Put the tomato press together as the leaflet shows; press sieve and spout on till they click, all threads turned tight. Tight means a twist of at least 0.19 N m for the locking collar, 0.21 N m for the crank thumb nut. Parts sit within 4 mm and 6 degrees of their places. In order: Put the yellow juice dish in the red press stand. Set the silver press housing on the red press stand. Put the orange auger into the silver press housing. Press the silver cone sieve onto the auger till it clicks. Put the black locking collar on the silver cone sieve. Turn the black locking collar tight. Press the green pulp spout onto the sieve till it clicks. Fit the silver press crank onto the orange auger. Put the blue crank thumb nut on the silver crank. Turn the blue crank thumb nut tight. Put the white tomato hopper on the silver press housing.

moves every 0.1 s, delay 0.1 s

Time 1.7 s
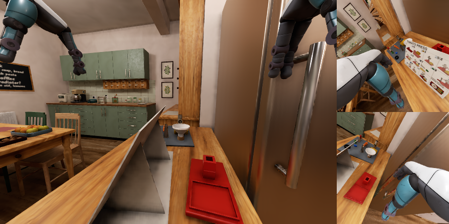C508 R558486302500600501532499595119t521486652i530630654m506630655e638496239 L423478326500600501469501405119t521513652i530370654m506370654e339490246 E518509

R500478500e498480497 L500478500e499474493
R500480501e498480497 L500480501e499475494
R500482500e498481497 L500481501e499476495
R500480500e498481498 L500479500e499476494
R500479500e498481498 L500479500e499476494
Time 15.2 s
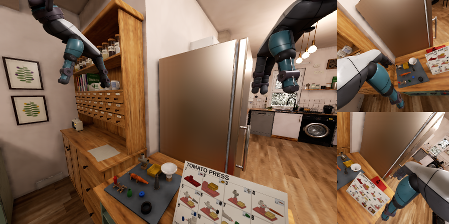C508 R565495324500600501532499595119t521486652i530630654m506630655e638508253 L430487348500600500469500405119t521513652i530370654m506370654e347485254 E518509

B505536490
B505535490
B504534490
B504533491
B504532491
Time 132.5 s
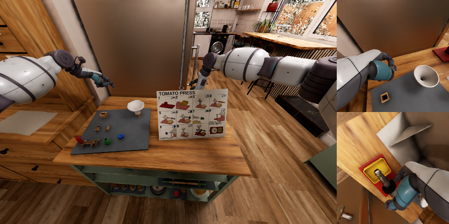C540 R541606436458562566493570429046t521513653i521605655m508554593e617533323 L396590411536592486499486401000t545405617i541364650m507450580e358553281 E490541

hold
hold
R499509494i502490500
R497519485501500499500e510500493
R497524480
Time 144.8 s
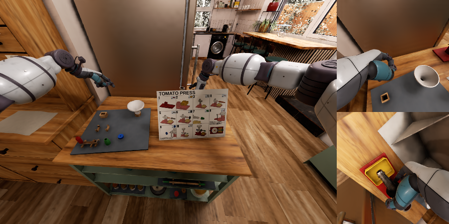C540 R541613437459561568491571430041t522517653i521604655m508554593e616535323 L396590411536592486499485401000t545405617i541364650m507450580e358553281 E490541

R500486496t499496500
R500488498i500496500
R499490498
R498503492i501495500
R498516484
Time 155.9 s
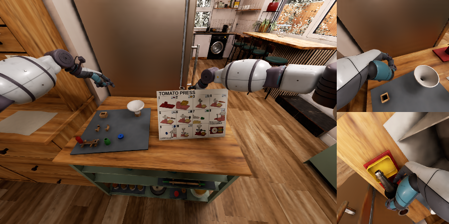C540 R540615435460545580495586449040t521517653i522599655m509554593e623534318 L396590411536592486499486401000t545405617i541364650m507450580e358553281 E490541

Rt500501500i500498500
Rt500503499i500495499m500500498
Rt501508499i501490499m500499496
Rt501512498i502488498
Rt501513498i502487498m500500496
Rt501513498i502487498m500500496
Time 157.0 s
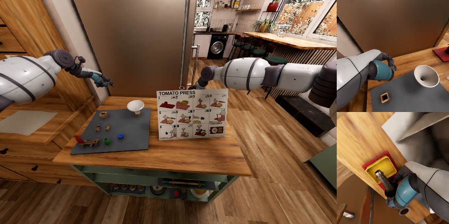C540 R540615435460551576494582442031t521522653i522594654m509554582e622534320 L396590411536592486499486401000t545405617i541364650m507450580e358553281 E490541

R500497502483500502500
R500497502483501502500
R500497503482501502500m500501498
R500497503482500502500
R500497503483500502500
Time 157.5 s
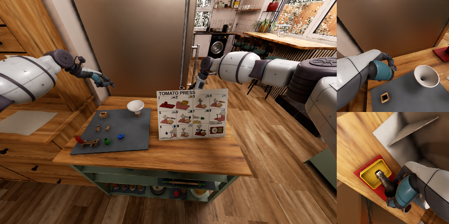C540 R540615435458571557490559420032t521523653i521594654m509555579e610535327 L396590411536592486499485401000t545405617i541364650m507450580e358553281 E490541

R500498502484500502500
R500499501487500502500
R500499501491500501500
hold
hold
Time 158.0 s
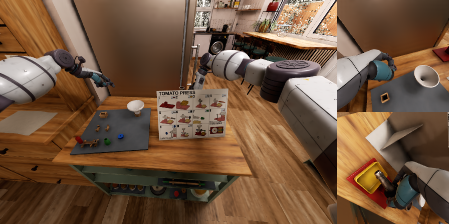C540 R540614436456581540489539409032t520522653i522593654m509556578e594539334 L396590411536592486499485401000t545405617i541364650m507450580e358553281 E490541

hold
R500500499
hold
R500500499499500500500
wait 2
Rt501507499i500494499
Rt500501500i500501500
Rt500499500
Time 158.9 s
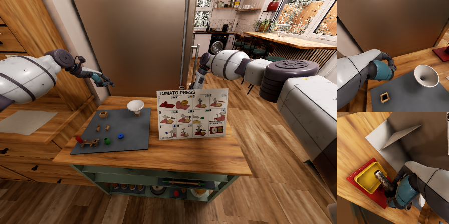C540 R540614436456581540488539409033t520521653i522593654m509556578e593539334 L396590411536592486499485401000t545405617i541364650m507450580e358553281 E490541

Ri500501500
Rt500499500
Rt500499500i500501500
Rt500495500i500505500m500500501
Rt501494500i500507500m500499506
Rt501496500m500498509
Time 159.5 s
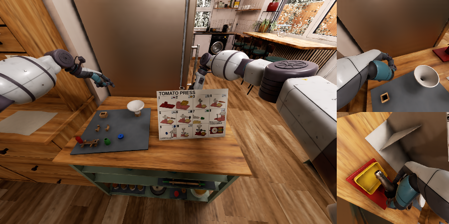C540 R540614436456581539489538408037t520519653i522597655m509556579e593540334 L396590411536592486499485401000t545405617i541364650m507450580e358553281 E490541

Ri500502500m500498509
Rm500500507
Rm500501505
hold
Rm500500502
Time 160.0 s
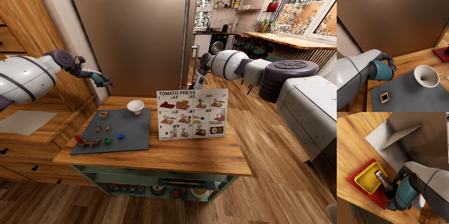C540 R540614436456581539489538408043t521515653i522602655m509554591e593540334 L396590411536592486499485401000t545405617i541364650m507450580e358553281 E490541

Rm500500501
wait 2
R505490496t500504500i500497500
R510479491t500506500i500495500
R509468486499501500500i500495500
R501463483498502500500t500504500i500495500e519476491
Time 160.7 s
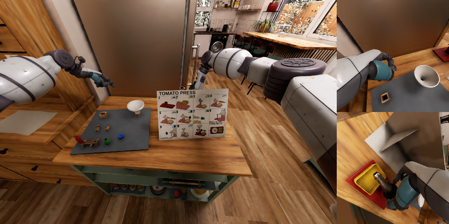C540 R542610434457581539488538408039t521518653i522599655m509554593e598537333 L396590410536592486499485401000t545405617i541364650m507450580e358553280 E490541

R487459482497503499500t500503500i500495500
R475458482496504498500t500503500i500496500
R468460481495504497500t500499500i500499500
R466461481495505498500t500503500i500496500m500500499
R465463479495505498500t500500501i500499500m500500501
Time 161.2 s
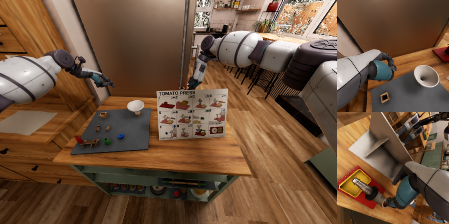C540 R535589424462584538483534408031t521522653i522593655m509554593e603524330 L396590411536592486499485401000t545405617i541364650m507450580e358553281 E490541

R464466477495505498500t500501500i500499500m500500501
R461470476494505498500t500501500i500501500e488480502
R459474475494505498500e485480502
R456478474495505498500
R456482474495505498500
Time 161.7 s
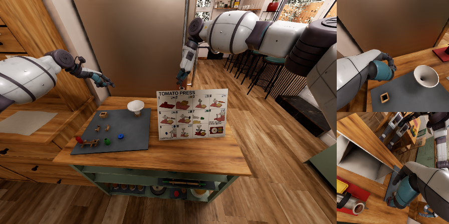C540 R514572412469589534475527407029t521523653i522592655m509554593e598513330 L396590411536592486499485401000t545405617i541364650m507450580e358553281 E490541

R455485473494505498500
R455490472494506498500
R454495472495506497500
R453498473495505498500e477491504
R453502472495505498500e474491505
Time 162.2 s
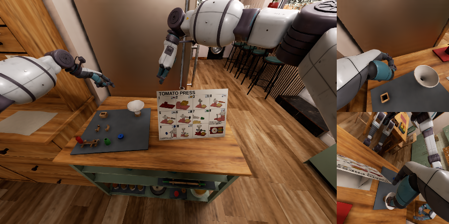C540 R490565397478593529465520408029t521524653i522592655m509554593e588507332 L396590411536592486499485401000t545405617i541364650m507450580e358553281 E490541

R454507472495506498500
R455510472495505498500
R456514474495505498500
R456518474495505498500
R457521474495506498500
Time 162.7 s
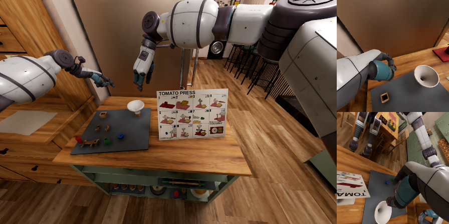C540 R465569382485596522457514411029t521524653i522592655m509554593e573505335 L396590411536592486499485401000t545405617i541364650m507450580e358553281 E490541

R458523475495505498500
R459525476495505499500e470506504
R461528476496505499500e472509504
R463530477496505498500e471512504
R464533478496505498500
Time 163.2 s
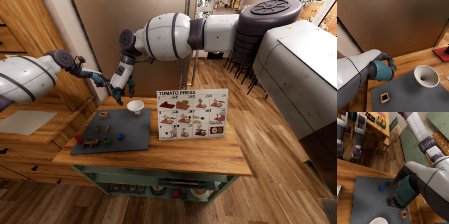C540 R443582368491598515449509415029t521524653i522592655m509554593e557508337 L396590411536592486499485401000t545405617i541364650m507450580e358553281 E490541

R464535480496505498500
R466538480496505498500
R467539480496505499500
R469540482496505499500
R471541483497505499500
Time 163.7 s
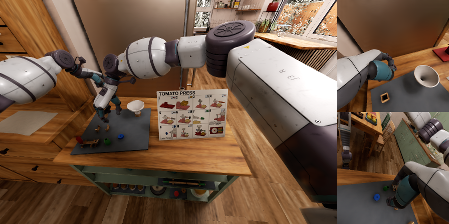C540 R424602356497600508441504419029t521524653i522592655m509554593e540519339 L396591411536592486499485401000t545405617i541364650m507450580e358553281 E490541

R473542484497504498500
R475540485497504498500
R481533488498503499500
R487523492499503500500
R494512496
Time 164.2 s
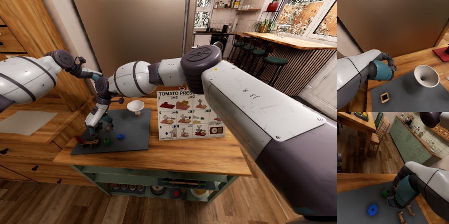C540 R411623347501600501435502424029t521524653i522592655m509554593e525532338 L396591411536592486499485401000t545405617i541364650m507450580e358553281 E490541

hold
hold
hold
hold
R500509500499500500500
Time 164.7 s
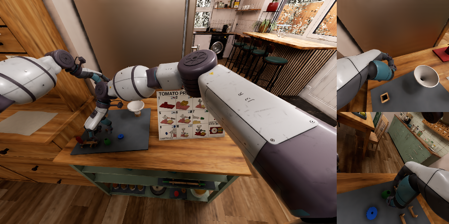C540 R409626346501600501434501425029t521524653i522592655m509554593e523534338 L396590411536592486499486401000t545405617i541364650m507450580e358553281 E490541

R501518499499499500500
R501524499
R500523500e500523500
R500521500e501523500
R501519500
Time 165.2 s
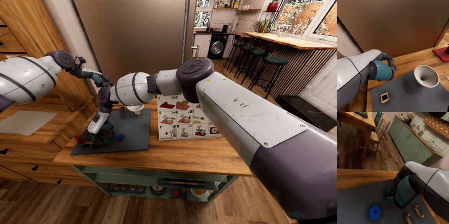C540 R409635346501600500435501424029t521524653i522592655m509554593e523542337 L396590411536592486499486401000t545405617i541364650m507450580e358553281 E490541

R500510500
hold
hold
hold
Rt500501500i500498500
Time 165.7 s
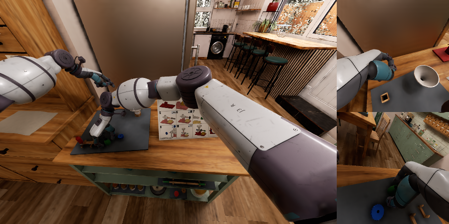C540 R409640346501600500435501424029t521524653i522592655m509554593e522546337 L396590411536592486499486401000t545405617i541364650m507450580e358553281 E490541

Rt500505500i500495500
Rt500508500i501492500
Rt500511500i501490500
Rt500510500i501489500
Rt500510500i500495500
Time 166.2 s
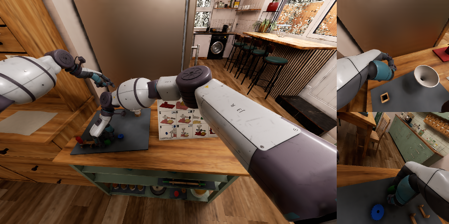C540 R409640346501600500435501424015t521533653i523583655m509554593e522546337 L396590411536592486499485401000t545405617i541364650m507450580e358553281 E490541

Rt501503499i501495499m500500499
Rt502514496i503483495m500500497
Rt503525491i505472490m500499496
Rt503530489i505470488m500500496
Rt503532489i505468488m500500496
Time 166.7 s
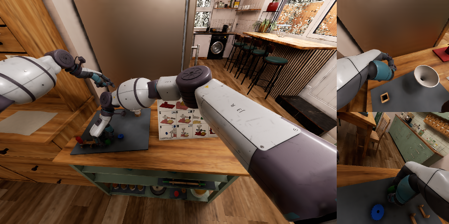C540 R409640346501600500435501424010t521536653i524579655m509554590e522546337 L396590411536592486499485401000t545405617i541364650m507450580e358553281 E490541

Rt504531489m500500496
Rm500500496
Rt507532489m500500496
hold
R500498500t507526492i504475491m500500496 L502500500
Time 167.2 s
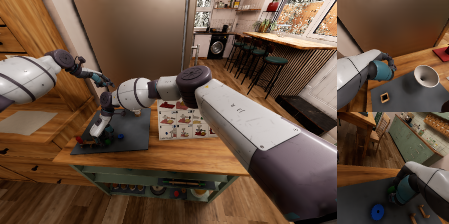C540 R409640346501600500435501424010t519536653i524578655m509554584e522546337 L396590411536592486499485401000t545405617i541364650m507450580e358553281 E490541

R502488501501499500500t506519494i502482494 L510498501499499496500
R505475503502496500500t505515496i501487496m500500496 L521495502499499492500
R511462507505492500500m500501497 L533494504498499488500
R517456509507487499500i502486496 L542496505498498486500
R522452512508485500500t503516496i502484495m500501499 L547498505497498485500e510511508
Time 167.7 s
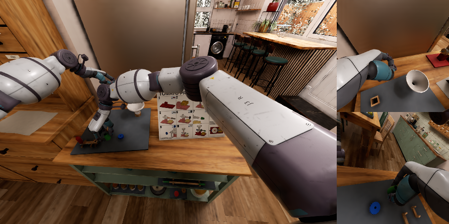C540 R412627348500600506441505419012t521535653i523580655m509555578e525539338 L407588412548586485498483401000t545405617i541364650m507450580e360555283 E490541

R524453513508485500500t503520495i503481494m500501500 L549502505497498484500e511513508
R527454515509485500500t504523493i504477492 L549504505498498484500e512517508
R529456515509486500500t504526491i504475491 L549506505498497485500e513521508
R532459517508486500500t504529490i505472489 L549509505498497486500e514521508
R535462518508486500500t504532489i505469488 L549510505498498486500e515521508
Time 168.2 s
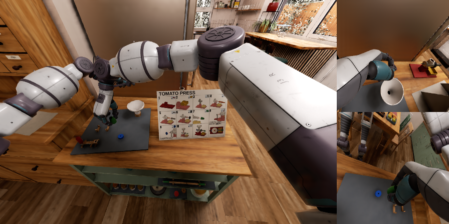C540 R426603356496597522465519408011t522536653i523579655m509556578e536520339 L435589415571569483497479402000t545405617i541364650m507450580e366564287 E490541

R537464519508487501500 L549510505498498486500e516522508
R539466519508487501500 L549513504498498486500e517524507
R541468520508488501500 L549512505498498486500
R542471521508488502500 L549512505498498487500
R543474521508488502500e540483493 L550514504498498487500
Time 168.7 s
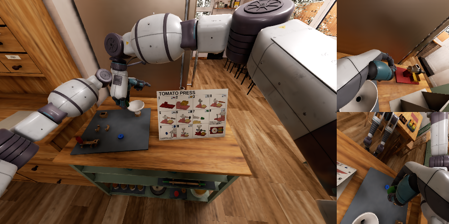C540 R447584367486593535487533406011t521536653i523579655m509556578e554507337 L462594417586548483494477403000t545405617i541364650m507450580e376575292 E490541

R544475522508489502500 L550513504498498487500
R545476522508489503500 L549512504498498487500e525524506
R546480522508489503500 L549512504498497487500e527523506
R547482523508489504500 L550512503498497487500e530525505
R547483523508490504500 L550510503498498488500e532525505
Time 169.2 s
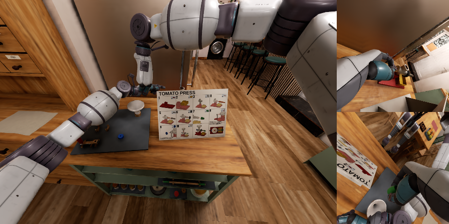C540 R470571380472585544505547412011t521536653i523579655m509556578e577501333 L490600420595526485492474404000t545405617i541364650m507450580e390589296 E490541

R549487523508490504500 L544510502498498491500e529520505
R549488523508490504500 L537507502499499494500e524513505
R549490523507490504500 L527503501500499496500e516506504
R549493523507490505500 L520504499e511504503
R549495525508490506500 L510501500
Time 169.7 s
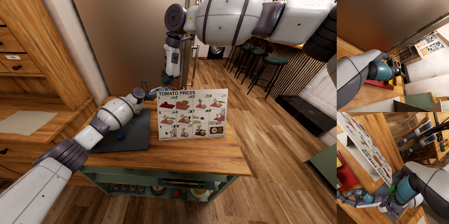C540 R496564392456576547517559421011t521536653i523579655m509556578e601504326 L510603421598513487491473404000t545405617i541364650m507450580e403597299 E490541

R550498524508491506500
R551501524508491506500e536517483
R550503525508490507500e534517482
R550507525507490507500e531520483
R550509525508490508500e529521483
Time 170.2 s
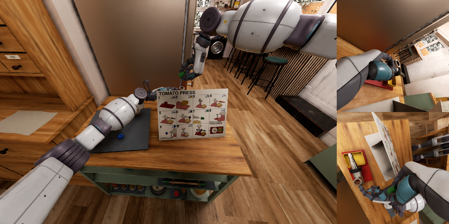C540 R523563405438563547523572434011t521536653i523579655m509556578e622512316 L512603420598513487491474404000t545405617i541364650m507450580e405598299 E490541

R550513524508490508500t506532489e526521484
R549519524508490509500e522524486
R547521524508490510500e518526489
R545526523508490510500e514525491
R543532522508490510500
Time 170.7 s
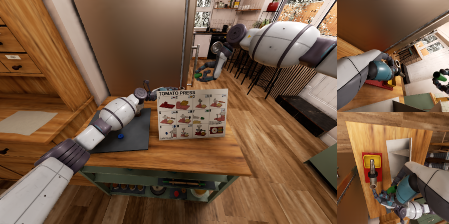C540 R548572418420545540521583449011t522536653i524579655m509556578e634525309 L511603420598513487491474404000t545405617i541364650m507450580e405598299 E490541

R540536522508490511500
R535543519507490512500
R530546518507490512500
R523549516507490511500
R518550513507491511500
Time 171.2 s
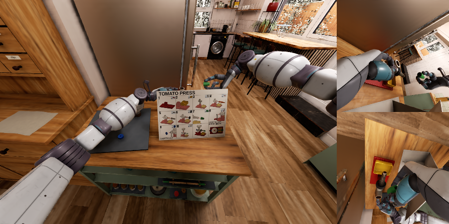C540 R567593428406522526511592463011t522536653i524579655m509556578e634542309 L511604421598513487491474404000t545405617i541364650m507450580e405598299 E490541

R512549510506492510500
R508547507505493509500e474531516
R500536505504495507500e476523515 L500500500
R495524504503497505500
R495510503
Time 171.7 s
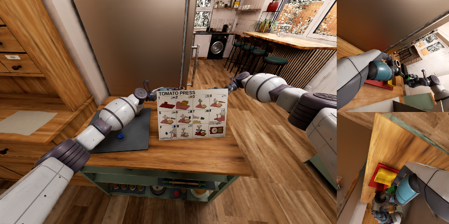C540 R571615431401504514500596472011t522536653i524579655m509556578e622559317 L511604420598513487491473404000t545405617i541364650m507450580e405598299 E490541

hold
R500499500500500500500
R500500499
hold
hold
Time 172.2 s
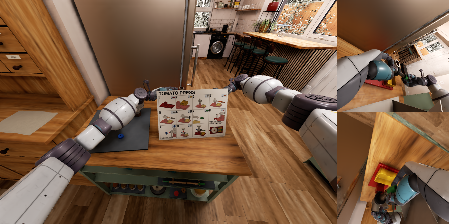C540 R570617432401502513499596473011t522536653i524579655m509556578e619561319 L511604421598513487491474404000t545405617i541364650m507450580e405598299 E490541

hold
R495501502500499500500t506537485i506464484
R490501504500498500500t508546479i509456478
R488501504t508547478i508455477
R490501503t508548477i509453475
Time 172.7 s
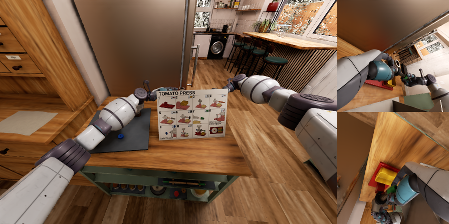C540 R567617433401502511499596473010t522537653i524579655m509556578e616562321 L512604421598513487491474404000t545405617i541364650m507450580e405598299 E490541

R492500501i510453476
R494499500
R495499501t507542482i508457480
R494500501t506536486i507463485m500501498
R493500501t505530489i505469488m500501497 L502501500
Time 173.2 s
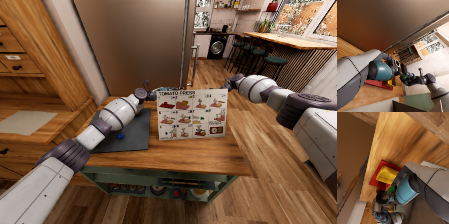C540 R564617434401503512499596473010t522537653i524579655m509556578e615562322 L511604421598513487491474404000t545405617i541364650m507450580e405598299 E490541

R491500501m500500499 L504501499
R489500501t506535487i506465486m500499501 L505500498
R488499501t507539484i508461482 L504500498
R486499502500499501500t508544481i509457479m500500502 L505500498500501501500
R484499502t506547478i508452475 L506501498i500501500
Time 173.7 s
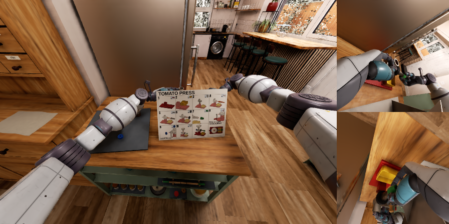C540 R563617434401503512499596473010t522537653i524579655m509556577e615562322 L513604420598513488492474404000t545405617i540363649m507450580e405598299 E490541

hold
Li500503501
L504501499
Li499504502
hold
